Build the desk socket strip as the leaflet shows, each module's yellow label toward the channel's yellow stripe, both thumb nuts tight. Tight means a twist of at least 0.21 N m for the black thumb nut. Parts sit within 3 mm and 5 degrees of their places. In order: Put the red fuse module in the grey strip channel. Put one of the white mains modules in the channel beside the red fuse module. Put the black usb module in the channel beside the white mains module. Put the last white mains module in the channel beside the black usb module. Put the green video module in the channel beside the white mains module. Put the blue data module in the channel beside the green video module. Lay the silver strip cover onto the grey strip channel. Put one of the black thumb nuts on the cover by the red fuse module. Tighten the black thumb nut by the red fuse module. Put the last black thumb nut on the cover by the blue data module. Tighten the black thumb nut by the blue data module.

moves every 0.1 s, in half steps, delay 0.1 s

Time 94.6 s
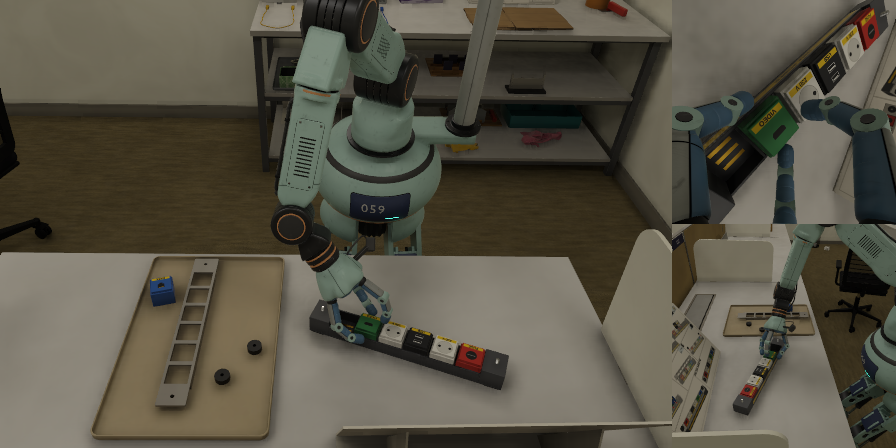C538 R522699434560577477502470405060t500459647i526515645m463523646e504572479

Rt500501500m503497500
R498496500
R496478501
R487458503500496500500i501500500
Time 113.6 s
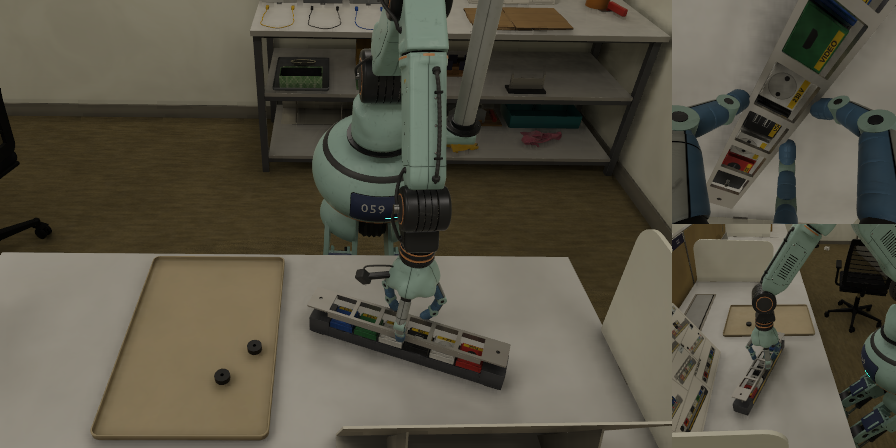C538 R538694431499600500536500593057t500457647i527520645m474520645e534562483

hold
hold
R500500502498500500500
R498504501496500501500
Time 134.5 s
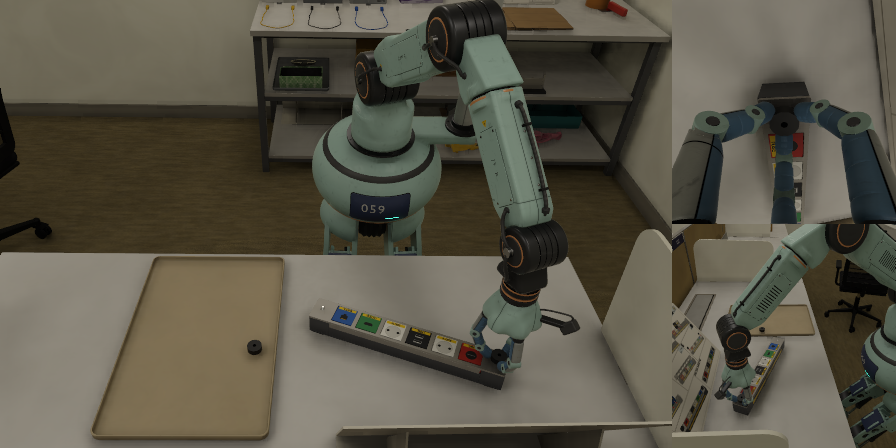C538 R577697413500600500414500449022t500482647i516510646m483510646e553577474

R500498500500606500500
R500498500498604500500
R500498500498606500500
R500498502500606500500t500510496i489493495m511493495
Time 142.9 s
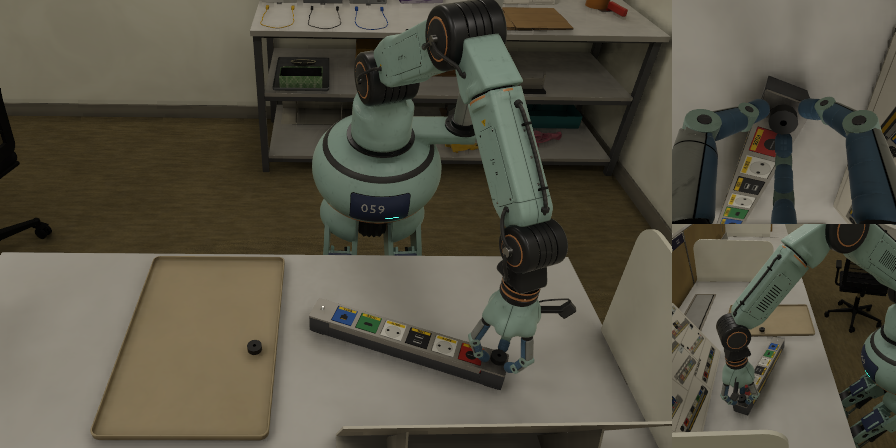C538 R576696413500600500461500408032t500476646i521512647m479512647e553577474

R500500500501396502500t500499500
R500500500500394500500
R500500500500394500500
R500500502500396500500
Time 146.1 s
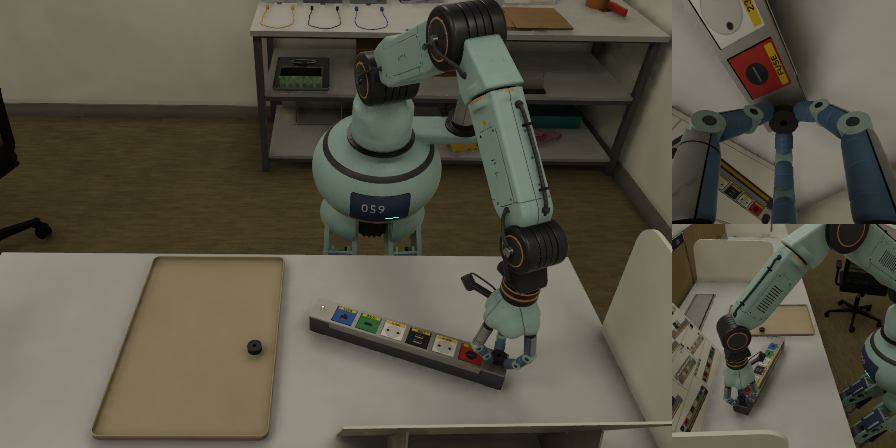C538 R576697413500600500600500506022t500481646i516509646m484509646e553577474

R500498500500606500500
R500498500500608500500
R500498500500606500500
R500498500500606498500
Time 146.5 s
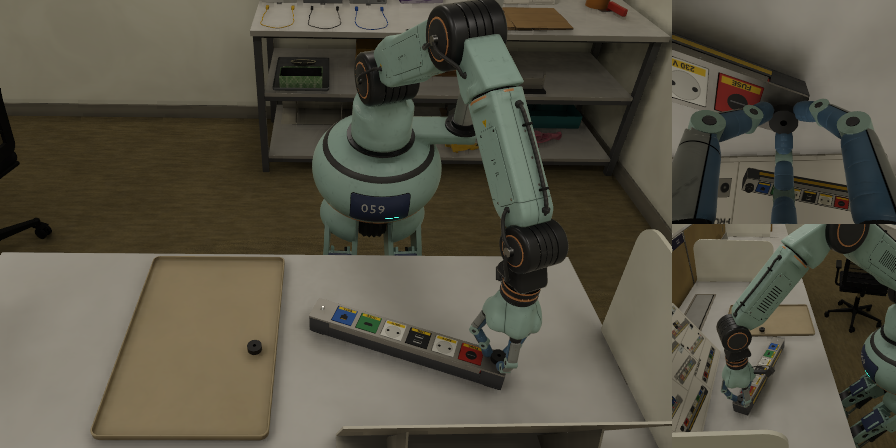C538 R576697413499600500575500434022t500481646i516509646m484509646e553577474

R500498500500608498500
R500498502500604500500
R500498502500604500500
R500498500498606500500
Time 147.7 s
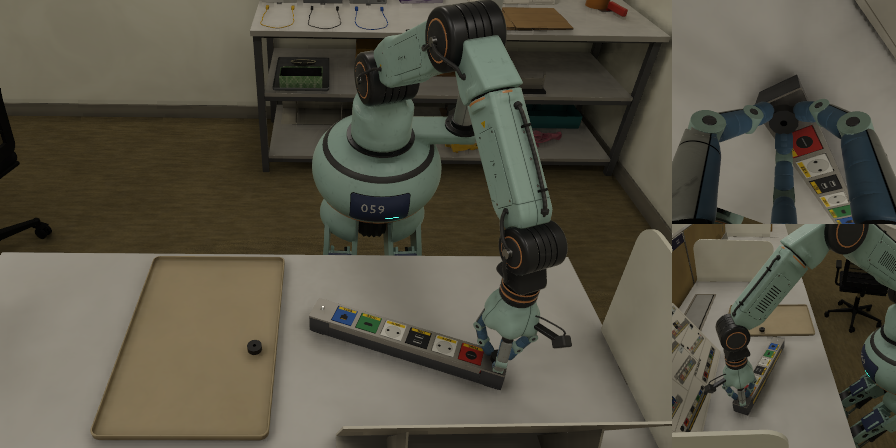C538 R576697413500600500400500497022t500481646i516509646m484509646e553577474

R500498500500606500500
R500498500500606500500t500508496i488494494m511494494
R500496500500606500500t500503499i496498498m504498498
R500496500500590500500t500499500i501500500m499500500
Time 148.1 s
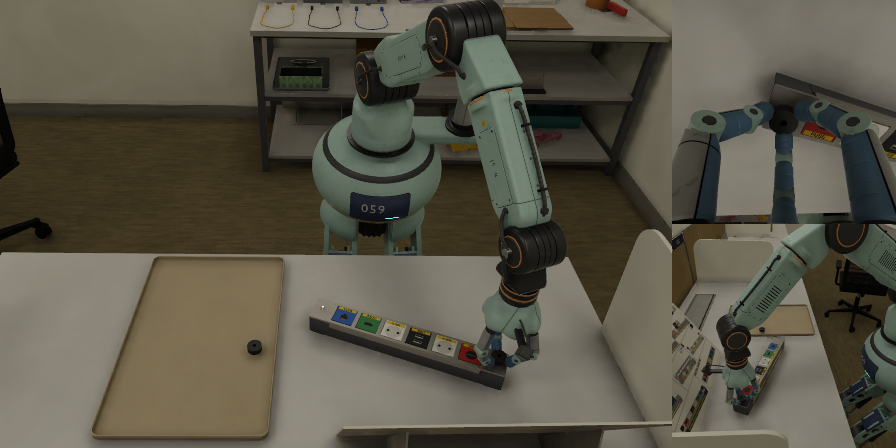C538 R576697413500600500428500569023t500480646i517510646m484510646e553577474

R500498500500516500500t500497500i503501500m497501500
R500498500500438500500t500497500i502501500
R500500500500402500500
R500500500500396500500t500500499
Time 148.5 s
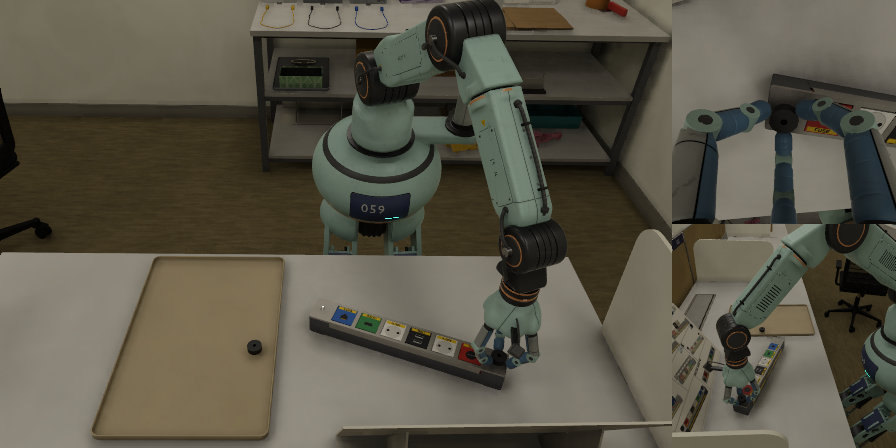C538 R576696413500600500413500549028t500477646i519511647m481511646e553577474

R500500500500396500500t500501500m500501500
R500500500500394500500t500500501i502501500m499501500
R500502500500394500500t500499501m498501500
R500502500500396500500
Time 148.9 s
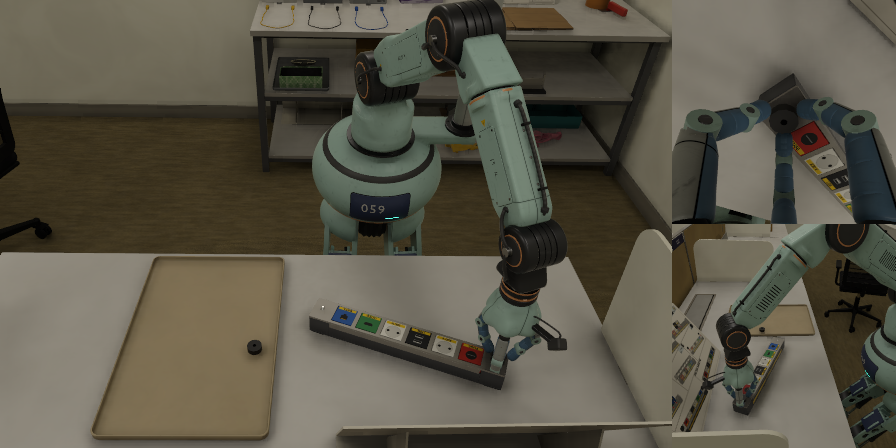C538 R576696413500600500402500482029t500477646i520511647m480511646e553577474

R500500500500396502500t500499500i501501500
R500500500500396502500t500499500
R500500500500396500500
R500500500502396500500
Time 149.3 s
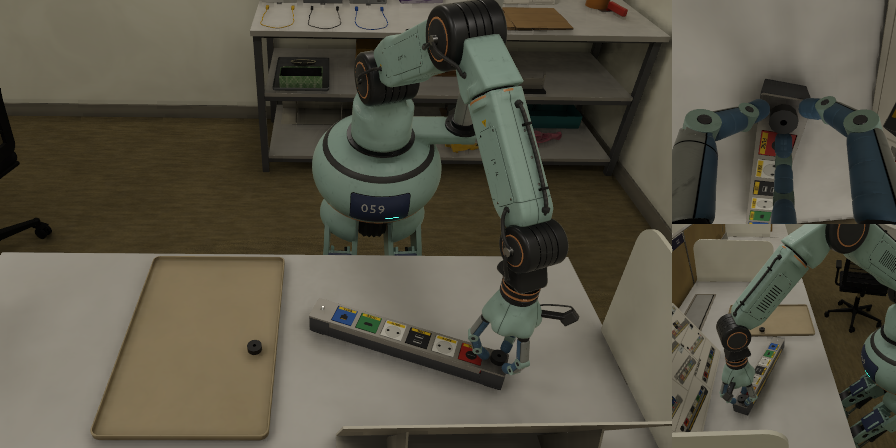C538 R576697413500600500443500418032t500476646i521512647m479512646e553577474

R500500500502396500500
R500500500500396500500
R500500500500396500500
R500500500500396502500
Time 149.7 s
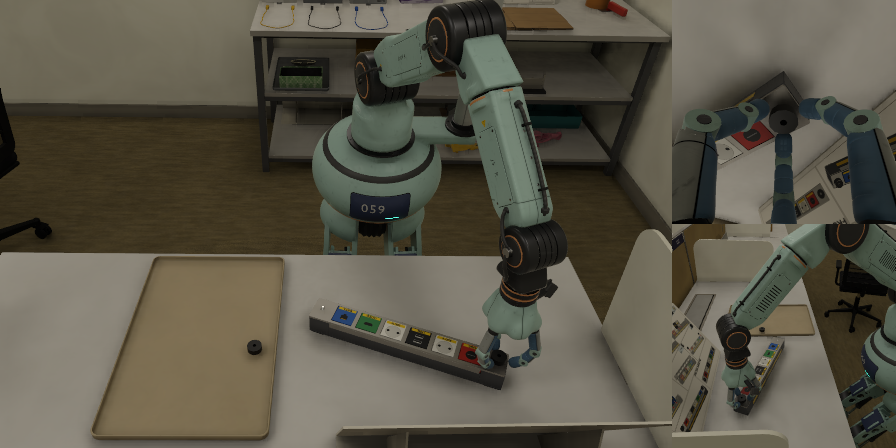C538 R576696413500600500528500404033t500476646i521512647m479512646e553577474

R500500500500396502500
R500498500500394500500
R500500500500396500500
R500500500500394500500
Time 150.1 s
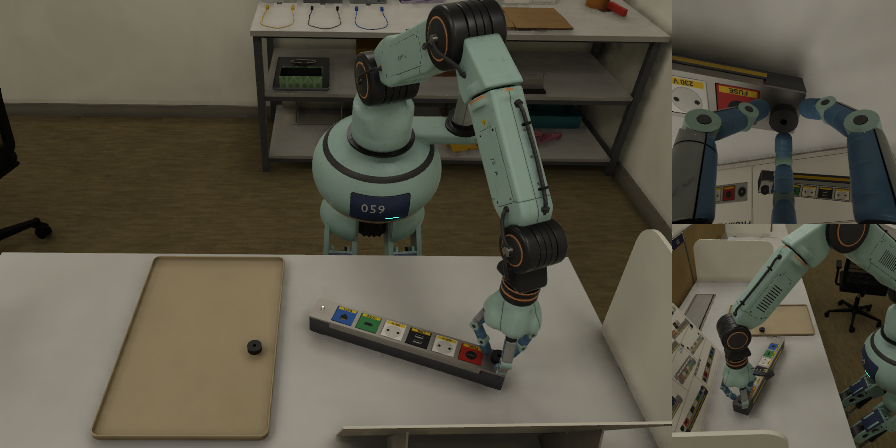C538 R576696413500600500583500444033t500476646i521512647m479512646e553577474

R500500500500396502500
R500500500500394502500
R500500500500394500500
R500500500500394500500
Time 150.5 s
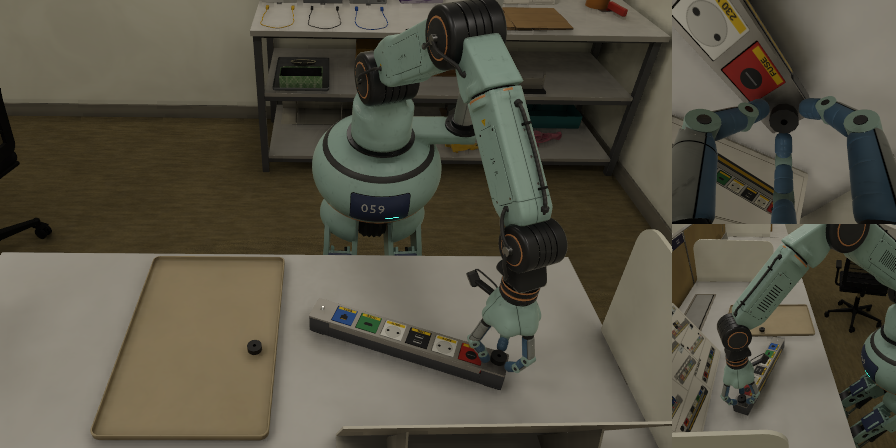C538 R576696413500600500598500519033t500476646i521512647m479512646e553577474

R500500500500396502500
R500500500500396502500
R500500500500396500500
R500500500500394500500t500505500i495498500m504498500
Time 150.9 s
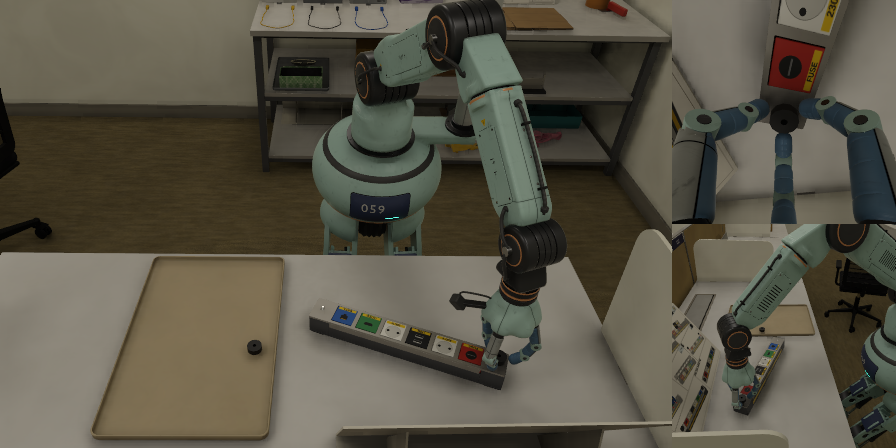C538 R576696413500600500548500588033t500476646i521512647m479512646e553577474

R500500500500394502500
R500500500500402502500t500505500i495497500m504498500
R500500500500438500500t500499500i495497500m501500500
Rt500504498i495496497m505498498
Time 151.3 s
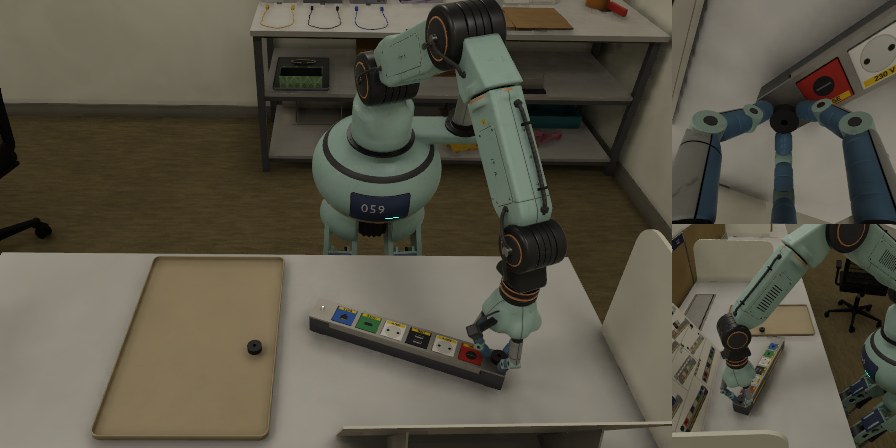C538 R576696413500600500486500599025t500480647i518511647m482510647e553577474

Rt500509496i490493494m511495495
R500500500500500500500m511494495
Ri491493495
R500498500500506500500
R500498500500542500500
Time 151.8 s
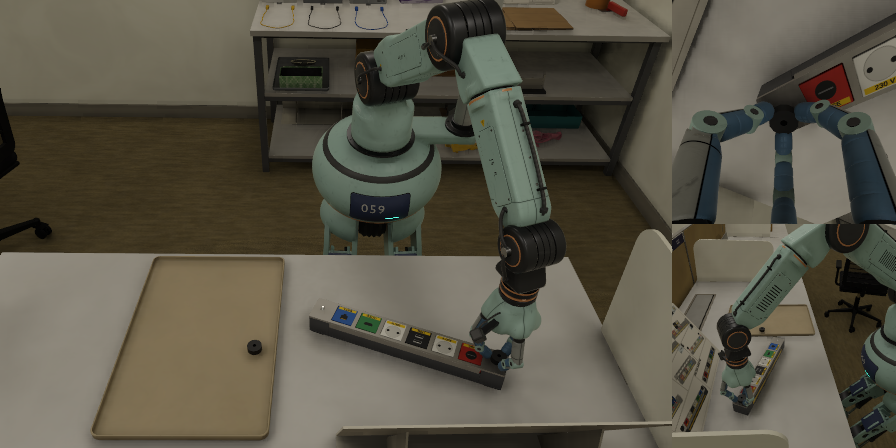C538 R576697413500600500482500598022t500481646i516510646m483509646e553577474

R500500500500582500500i490493495m510494495
R500500500500600500500t500509496i489493494m511493494
R500498500500602500500t500511495i487492493m512492493
R500498500500604498500t500512495i486491492m513491493
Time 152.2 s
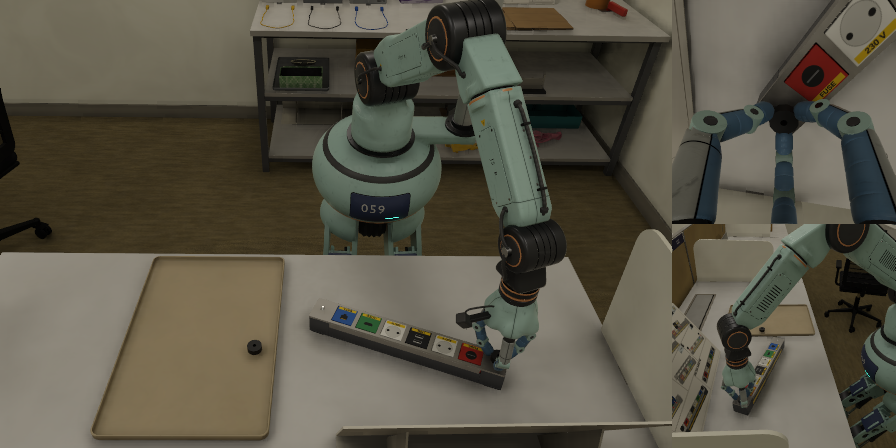C538 R576697413500600500541500591022t500481646i516510646m483510646e553577474

R500498500500602498500
R500498500500602500500
R500498500500602500500
R500498500500602500500
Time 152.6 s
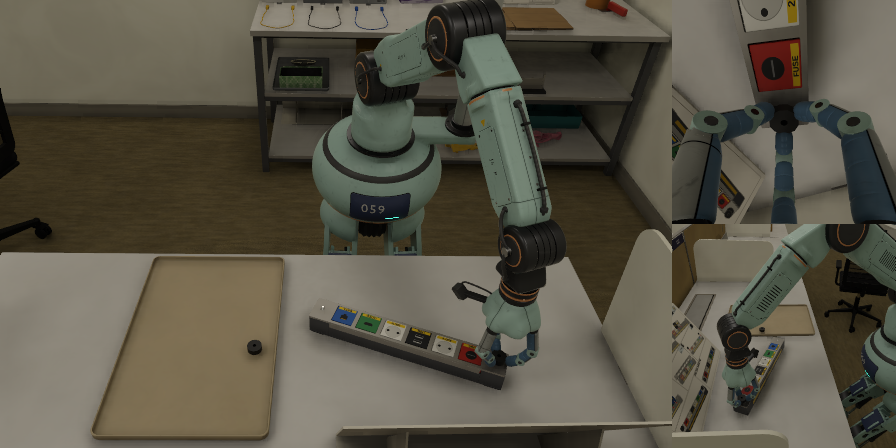C538 R576697413500600500593500537022t500481646i516509646m484510646e553577474

R500498500500604500500
R500498500500604500500
R500498500500600498500
R500498500499604498500
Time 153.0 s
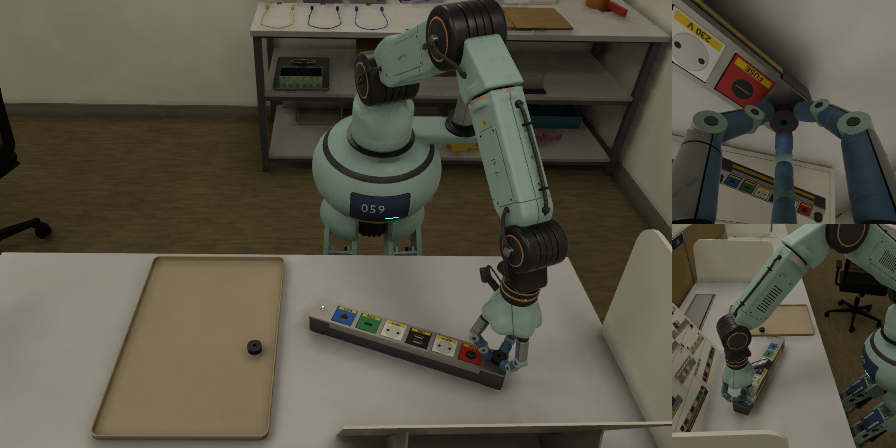C538 R576697413499600500592501462022t500481646i516509646m484510646e553577474

R500498500498600500500
R500498500500584500500
R500498500500570498500
R500498500500564498500
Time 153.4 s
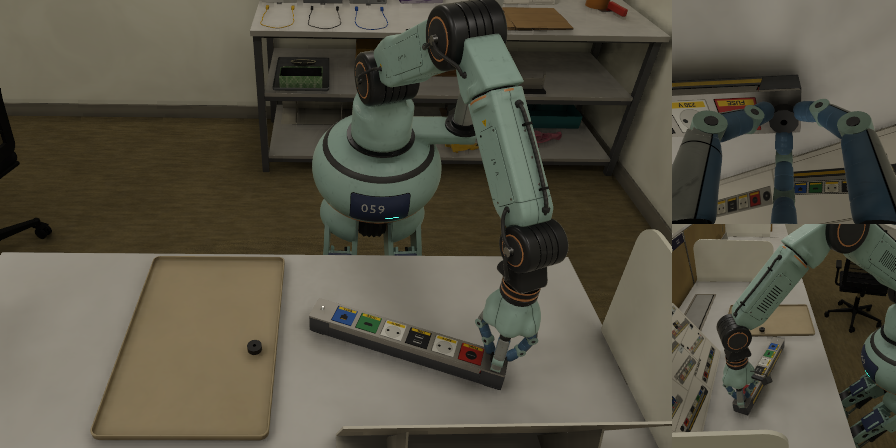C538 R576697413499600500548500412022t500481646i517509646m484510646e553577474

R500498500500562500500
R500498500500560500500i485493492m512490493
R500498500500560500500
R500498500500560500500
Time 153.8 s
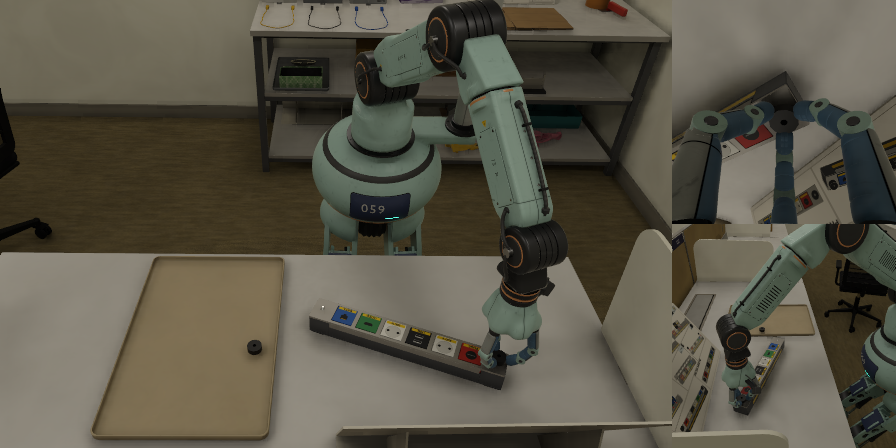C538 R576697413500600500509500400022t500481646i517509646m484510646e553577474

R500498500500560500500
R500498500498562500500
R500498500498562500500i484494492m511488493
R500498500500562500500
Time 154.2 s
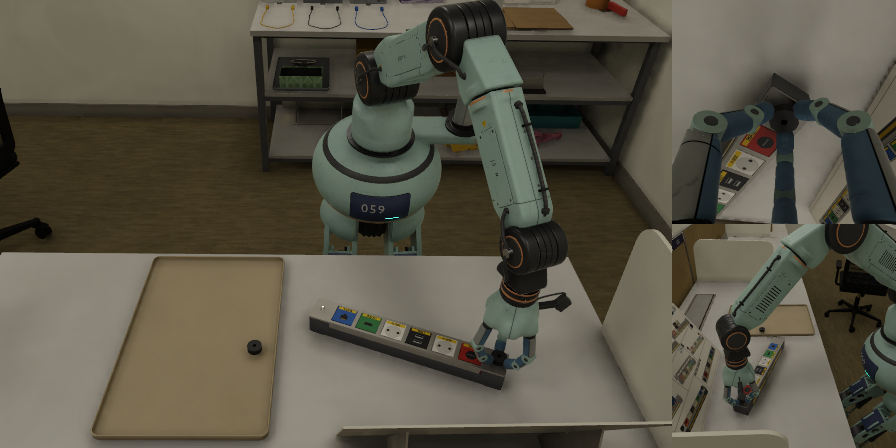C538 R576697413500600500464500407022t500481646i517508646m485511646e553577474

R500498500500558500500
R500498500500544500500i482496492m509486493
R500498500500530500500t500512494i481498492m508484493
R500498500500524500500
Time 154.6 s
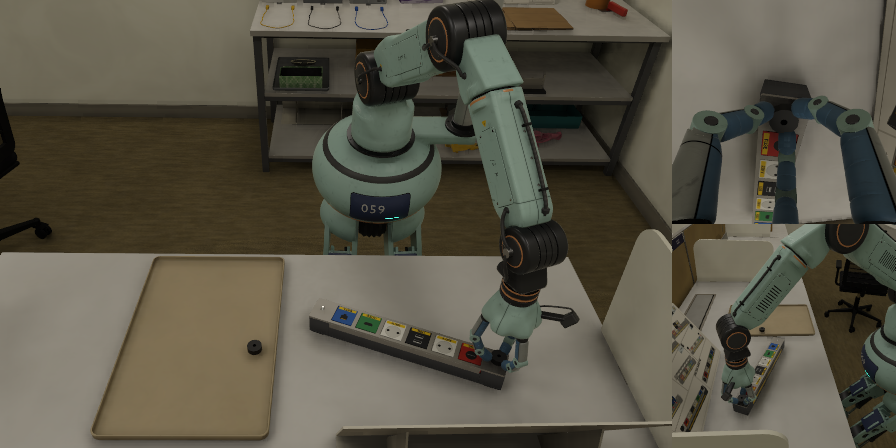C538 R576697413500600501430500428022t500481646i518506646m485512646e553577474

R500498500500522500500i481500492m508483492
R500498500498520500500
R500498500498520500500i480501492
R500498500500522500500
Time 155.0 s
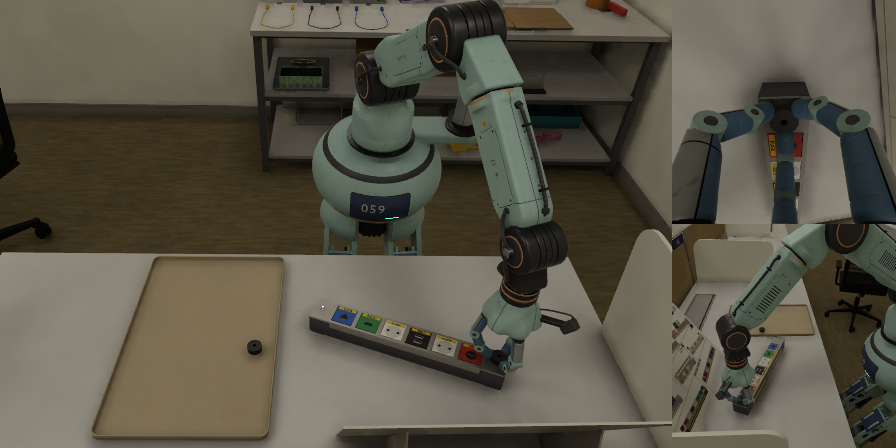C538 R576697413500600500419500442022t500481646i518507646m484511646e553577474

R500498500500522500500i480501492m508483493
R500498500500522500500
R500498500500522500500
R500500500500496500500
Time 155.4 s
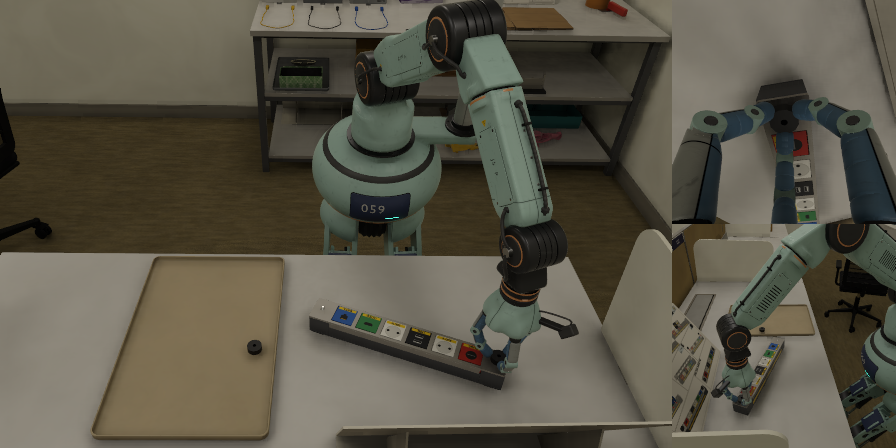C538 R576697413500600500412500453022t500481646i517508646m484510646e553577474

hold
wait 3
Rt500508497i487499495m508490495
Rt500502499i496500499m502497499
Rt500499500i501501500m499500500
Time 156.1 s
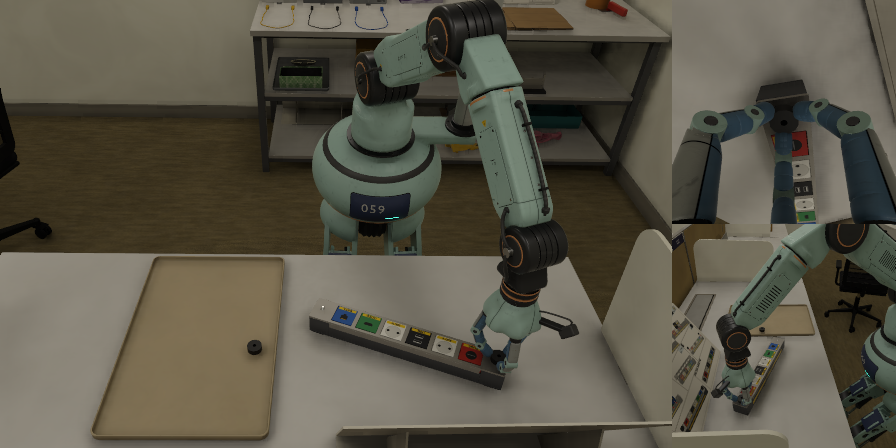C538 R577697413500600500413500451022t500481646i517509646m483509646e553577474

Rt500497500i502502500m497501500
Rt500495500i504504500m495502500
Rt500494500i505504500m494502500
Rt500496500i504503500m496502500
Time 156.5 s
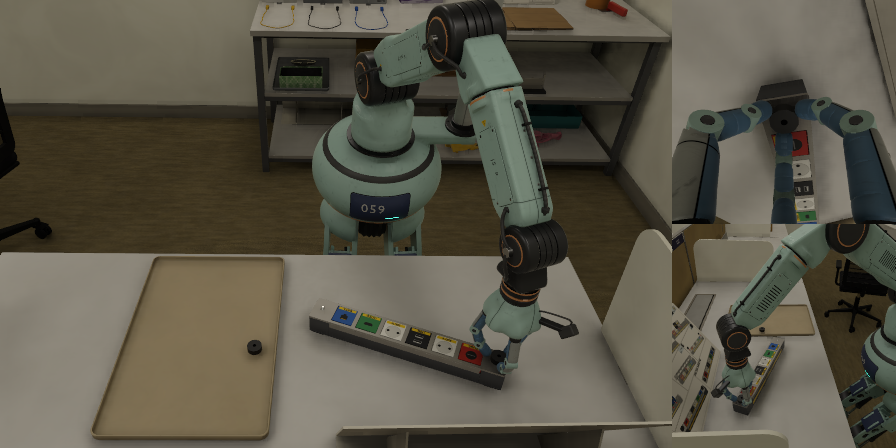C538 R576697413500600500413500451028t500478646i519510647m480511646e553577474

hold
R498496500m500501500
R491480502
R479464503500496500500
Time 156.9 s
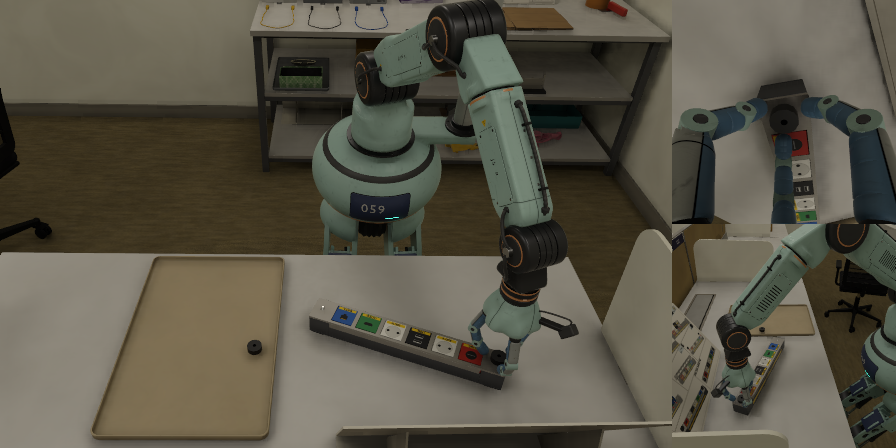C538 R576696413500600500413500451037t500474646i523513647m477513646e553577474

R447460507500482500500
R415468509500466500500
R394482510500450500500
R385496512500442500500t500497500i502501500m498501500
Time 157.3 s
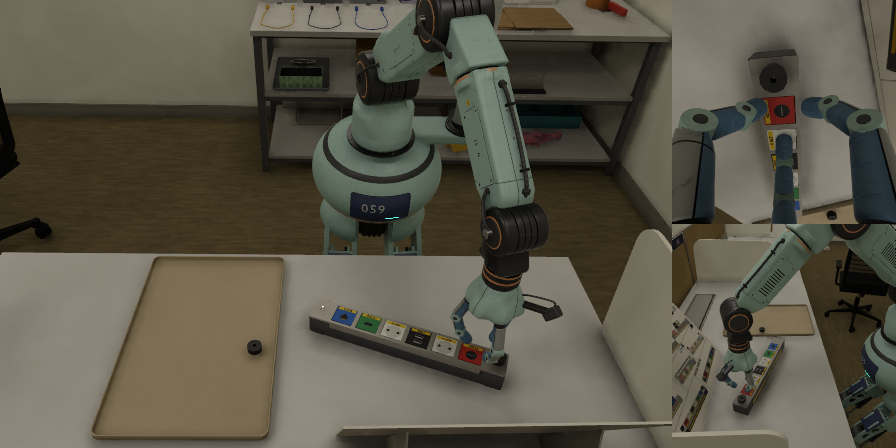C538 R566689414500600500420500440037t500474646i523513647m477513646e547570478

R389504513501438502500
R398506513501438502500
R402506510500436502500
R402506510500436502500
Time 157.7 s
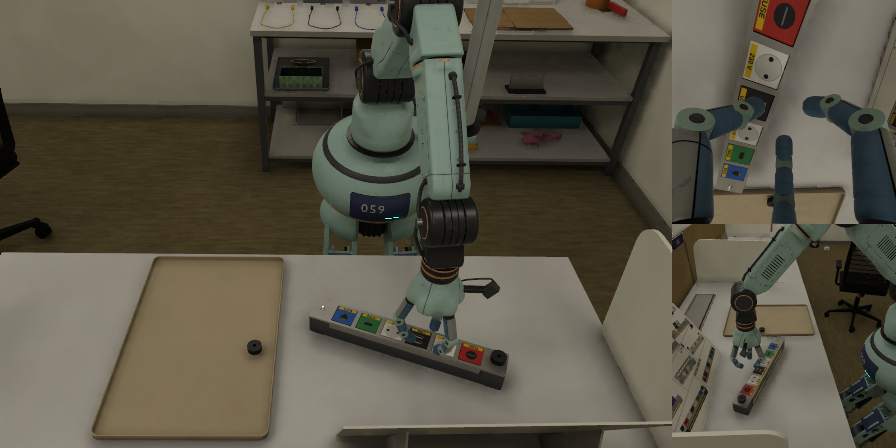C538 R539689417500600500459500409041t500471646i525514647m475514646e533566479

R406508511501438502500
R409508509502436500500
R409506509502434500500
R406506511500436502500
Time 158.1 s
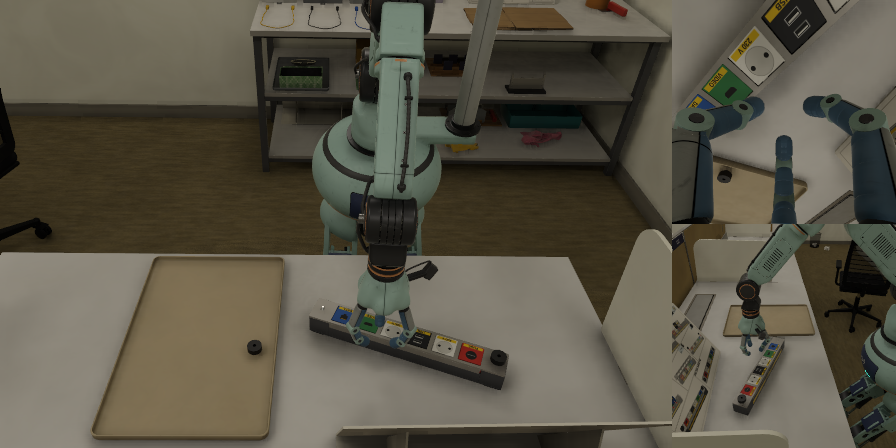C538 R519691419501600500506500400042t500471646i525514647m475514646e524566479

R406506511500438502500
R404506510500436502500
R402508510500438502500
R398508513501438502500
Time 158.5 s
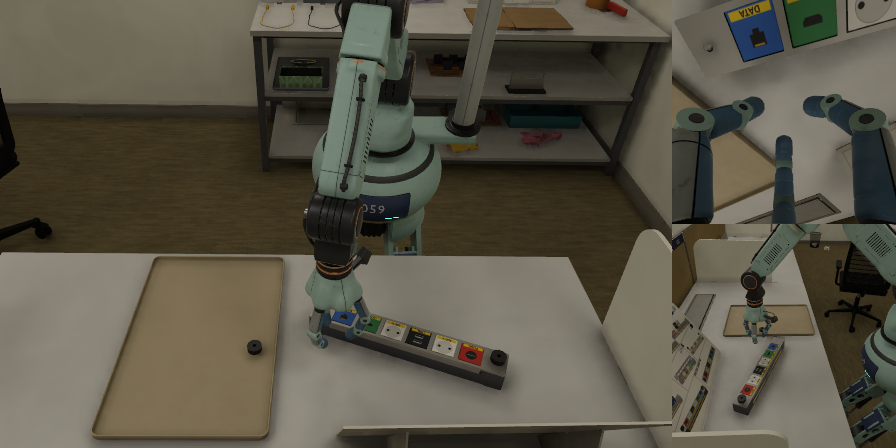C538 R498692421501600500551499414042t500471646i525514647m475514646e514568480

R393510514501440502500
R398512513500446502500
R408518511500454500500
R430520509500466500500
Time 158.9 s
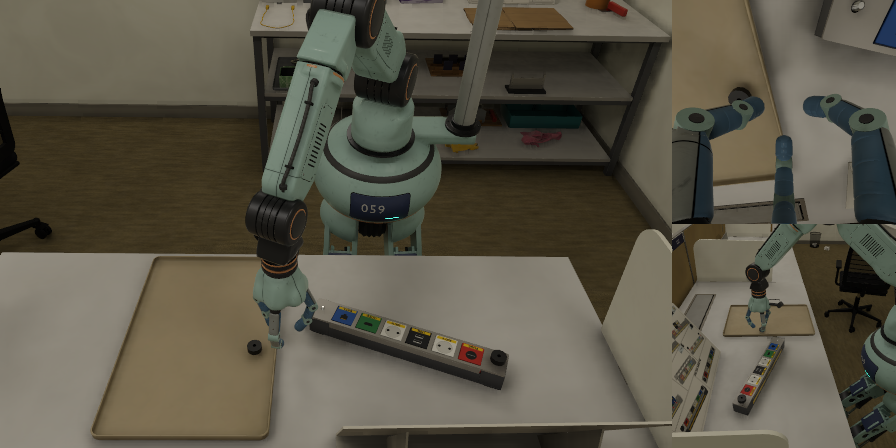C538 R478694424500600500580500440042t500471646i525514647m475514646e505571480

R453522504500482502500
R475522502500492502500
R489514501
hold
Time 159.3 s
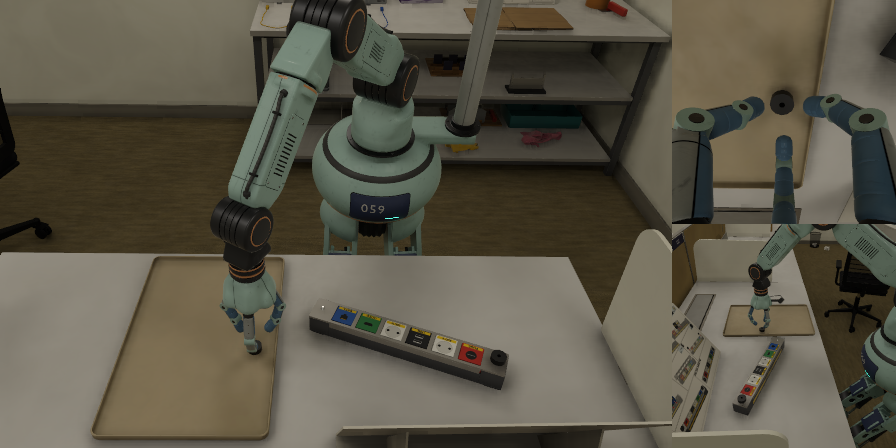C538 R467699425501600500589499454042t500471646i525514647m475514646e499576478

hold
R502502500
R500518498
R500534498t500504500i495498500m504498500
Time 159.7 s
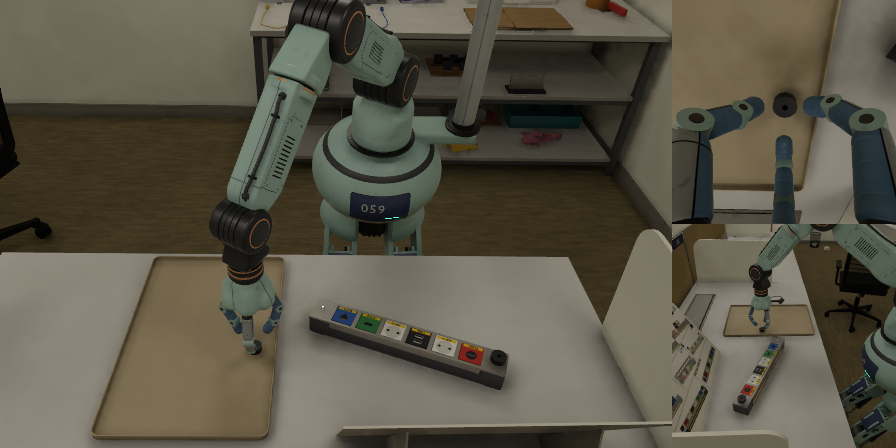C538 R467699425500600500589500454042t500471646i525514647m475514646e499576478

R500536498500500502500
R500528500t500504500i495498500m504498500
R501514502t500504500i496497500m504498500
Rt500504500i496497500m504498500
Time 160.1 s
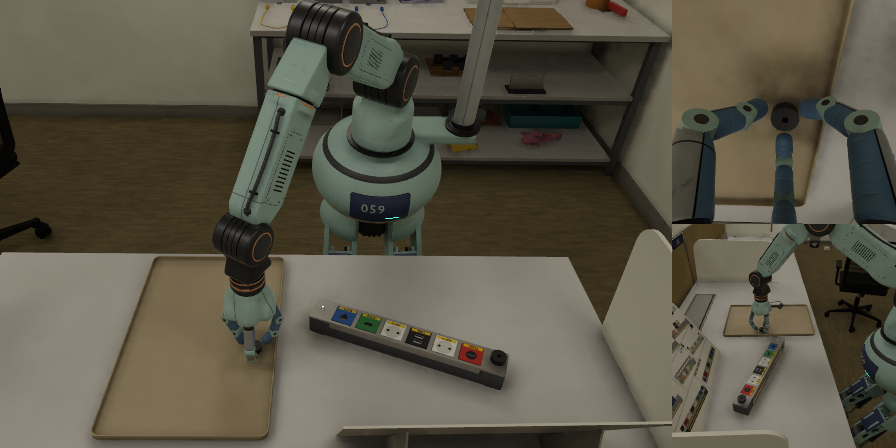C538 R467706425500600500589500454033t500475646i521512647m479513646e498580476

R500500500t500504500i496497500m504497500
Rt500504500i495497500m504497500
Rt500504500i498499500m502499500
Rt500502499i496498498m504498498
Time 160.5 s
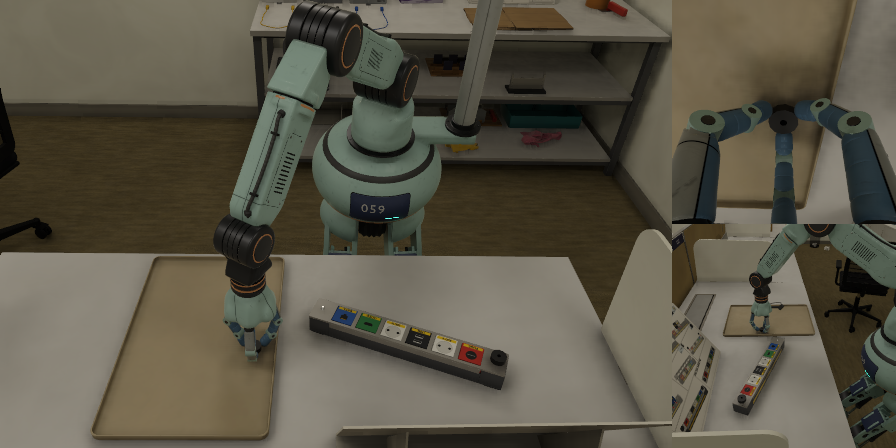C538 R467707425499600500589500454025t500479647i517510647m482510647e497580476

Rt500505497i491495495m508495495
Rt500509495i487492492m513493493
Rt500509496i488493493
Ri488494494
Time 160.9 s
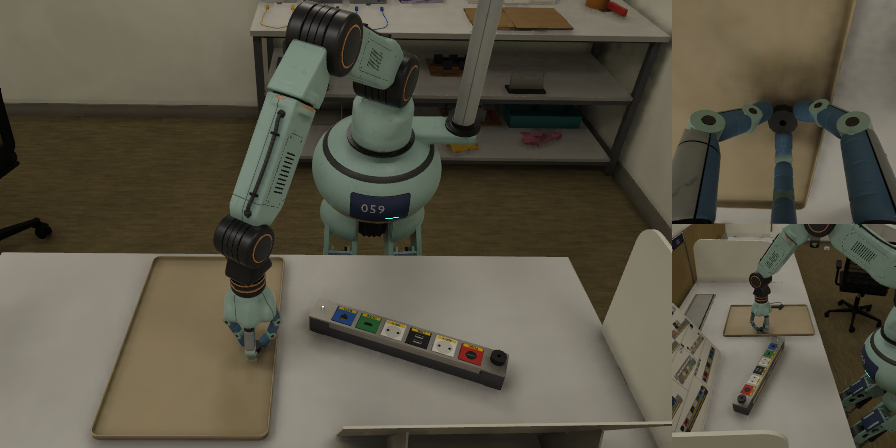C538 R467707425499600500589500454022t500480646i516509646m483509646e497580476

R500496500i489494495
R502478500
R506456501500496500500
R518430509500478500500
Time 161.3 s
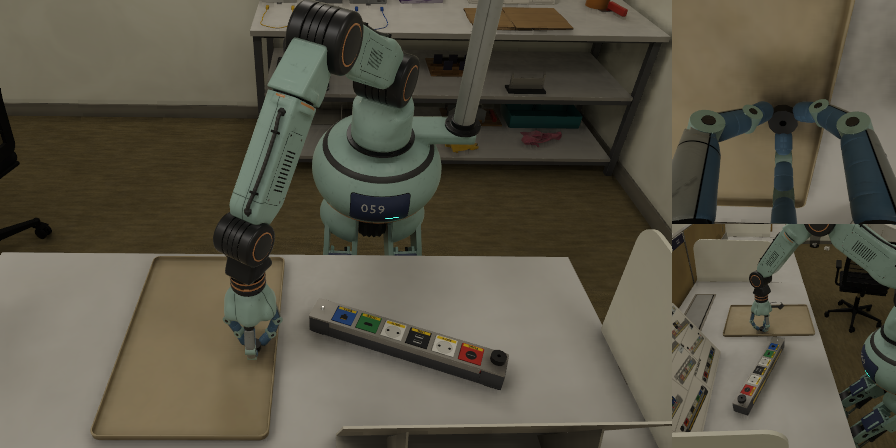C538 R467705425499600500589500454022t500480646i516509646m483509646e498579476

R534418519502458500500
R557428529502442500500
R575450538502434499500
R583474540502432499500
